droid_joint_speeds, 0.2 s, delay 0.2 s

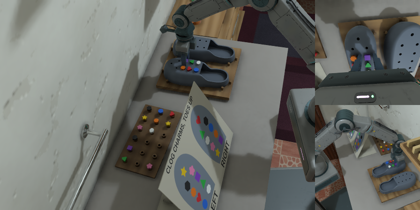R joints 40 47 9 83 -8 51 -12, 555 -334 101, 0 0 -100, -27 -96 0, 32. Torso joints 593. Base. Camera 564 863 1272, 7 -63 -77, -100 -1 -8

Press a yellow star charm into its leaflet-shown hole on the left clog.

[-0.25, -0.04, -0.02, -0.07, 0.03, 0.11, 0.26, 0.71, 0.000, 0.000, 0.000, 0.00]
